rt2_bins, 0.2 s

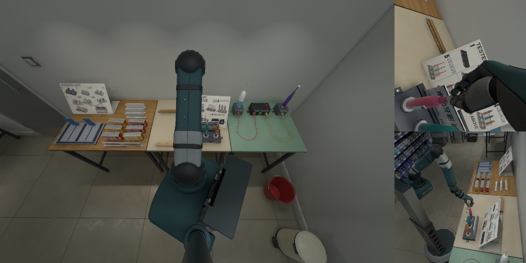R 250 -423 252, -19 -19 -96, 69 -72 0, 0, tips 16 39 124, 24 55 125, 6 54 125. Base. Head -64 57. Camera -29 110 1055, 24 -48 -84, -90 -44 0

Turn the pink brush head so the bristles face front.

0 128 128 129 132 124 121 255 128 128 128 128 128 128 128 128 128 128 128 128 128 128
